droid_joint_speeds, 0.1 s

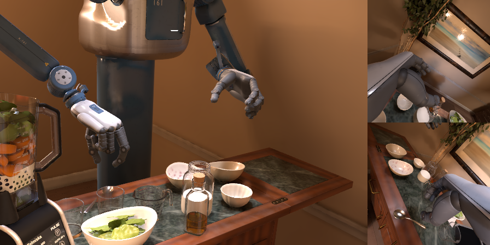R joints -14 91 -35 128 13 -16 52, 439 -388 1059, 7 4 -100, 81 57 8, 48, tips 21 32 176, 34 101 178, 9 101 178, -14 57 94, -30 55 85. L joints 12 30 -49 131 -19 -55 126, 613 -36 1252, 47 -81 -35, -87 -50 0, 91, tips 21 -10 176, 30 -122 178, 5 -122 178, -18 -123 173, -39 -126 155. Torso joints 693. Camera 1509 -935 1551, -75 59 -29, 60 79 6

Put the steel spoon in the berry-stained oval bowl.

[-0.32, -0.26, 0.05, -0.28, -0.84, 0.16, 0.50, 0.65, 0.000, 0.000, 0.000, 0.000, 0.000, 0.000, 0.000, 0.000, 0.000, 0.000, 0.000, 0.000, 0.000, 0.000, 0.000, 0.00, 0.01, 0.00, 0.00, 0.00, 0.00, 0.00, 0.34, 0.000, 0.000, 0.000, 0.000, 0.000, 0.000, 0.000, 0.000, 0.000, 0.000, 0.000, 0.000, 0.000, 0.000, 0.000, 0.000]
